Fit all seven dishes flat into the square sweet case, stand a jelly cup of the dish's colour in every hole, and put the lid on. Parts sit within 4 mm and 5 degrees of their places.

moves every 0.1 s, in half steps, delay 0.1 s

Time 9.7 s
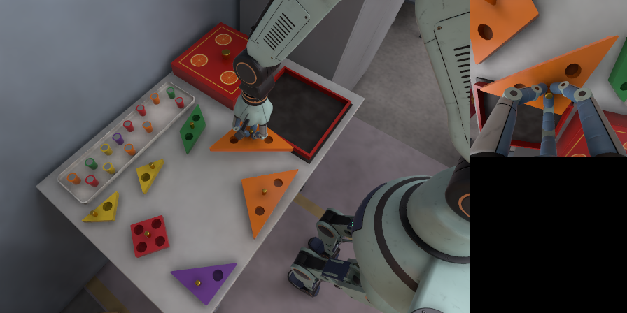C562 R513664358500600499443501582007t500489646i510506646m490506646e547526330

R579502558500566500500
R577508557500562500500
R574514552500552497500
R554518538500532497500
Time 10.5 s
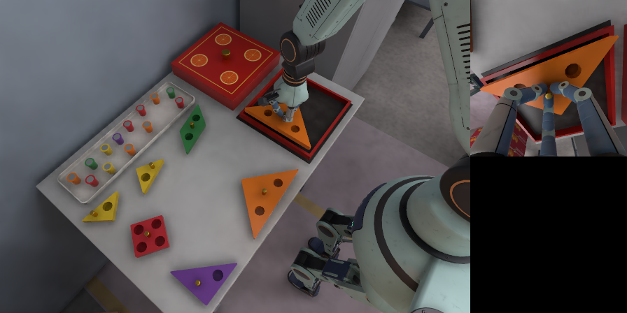C562 R536668375500600499499501600007t500489646i510506646m490506646e558527342

hold
hold
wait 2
R501500498
R500502497
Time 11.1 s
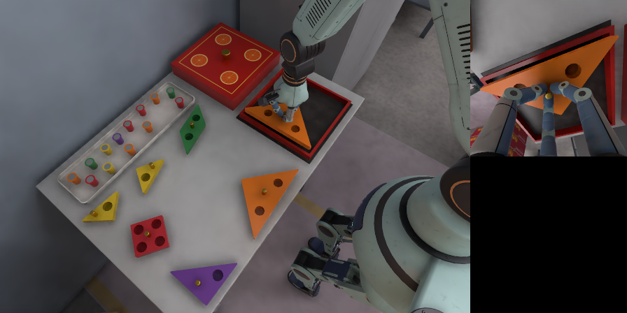C562 R537668375500600499498501600007t500489646i510506646m490506646e558527342

R497504498
R498508499
R500510500502502501500
R500512500
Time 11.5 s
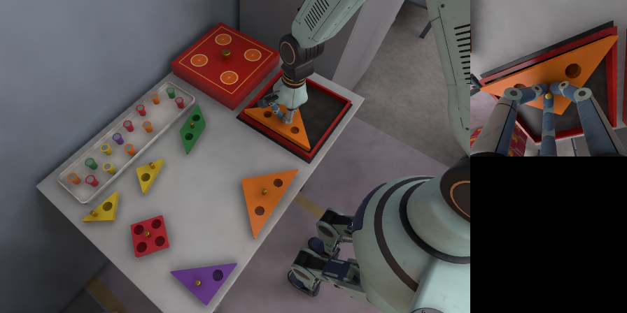C562 R536669374500600500498500600007t500489646i510506646m490506646e557528343

R500510497500500500500
R498510499
R498510499
R500510497
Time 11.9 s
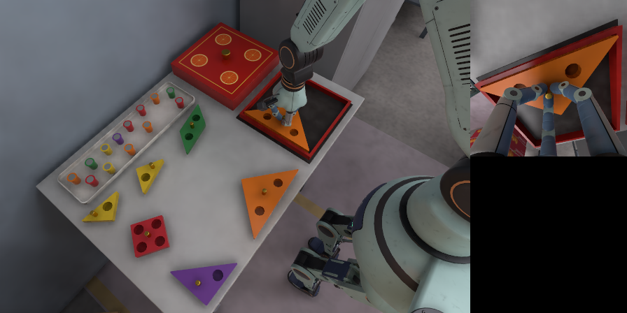C562 R536672374500600500499500600007t500489646i510506646m490506646e556530344

R500510497
R500510500
hold
R500502500
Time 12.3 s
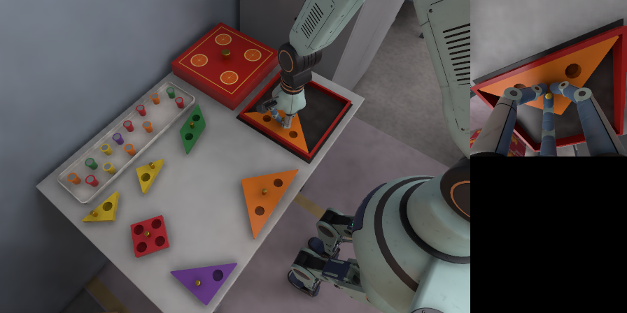C562 R536674374500600500499500600006t500489646i510506646m490505646e555531345

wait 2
Rt500506497i492495495m508496495
R500500500t500501500i499499500m501500500
Rt500498500i502501500m498501500
R500496500t500496500i503502500m497502500
R500486500t500496500i504502500m496502500
R500470497t500497500
R495454479500502500500t500497500
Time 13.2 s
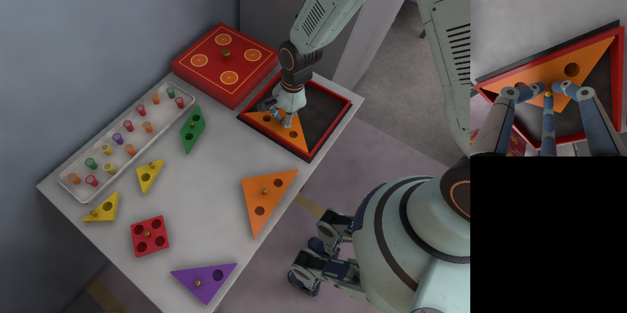C562 R536672374500600500499500600015t500485646i514508646m486508646e555530344

R488444459500506500500i502501500m499501500
R480452433500512500500m499501500
R474470414500518500500i501501500
R472486407498522499500
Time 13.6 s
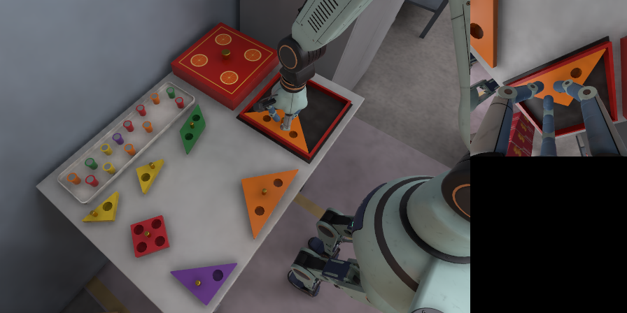C562 R533661363500600501506499600020t500482646i516509646m485509646e558522334

R471496404497524500500
R473500403497524500500
R473502403497522500500t500499500
R471504404499522502500
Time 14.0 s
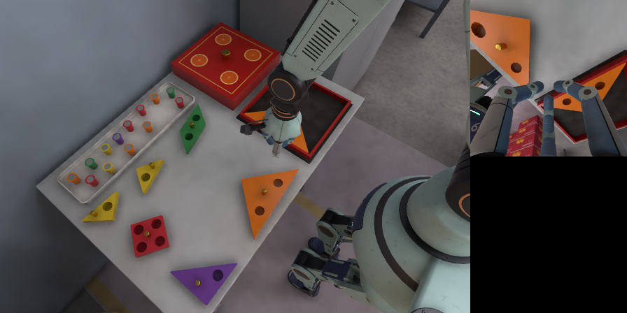C562 R527660342501600500523500597020t500482646i516509646m484509646e556518324

R471508404499522502500
R473518408497520500500
R475528422497516500500
R484532451
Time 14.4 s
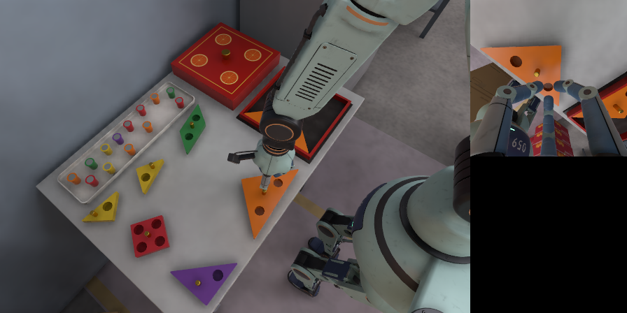C562 R521663322500600500537500593021t500481646i516509646m484509646e550518315

R494530478499504502500
R499518492
R500506497
hold
